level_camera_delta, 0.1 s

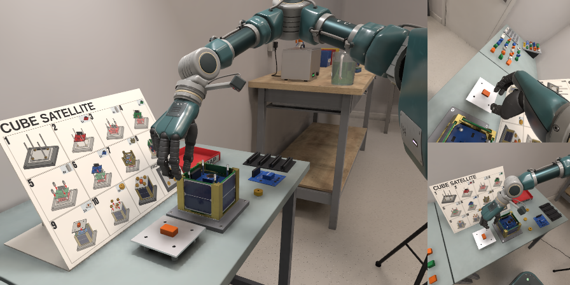R -70 269 649, 0 100 -1, -48 -1 -88, 27, tips 15 26 125, 24 68 125, 7 68 125, -10 41 62, -21 38 57. Base. Camera 420, 0 31 95, 100 1 0

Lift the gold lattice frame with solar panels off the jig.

R526487550501500500499t500500500i500500500m500500500r500500502l500500502 B500500500
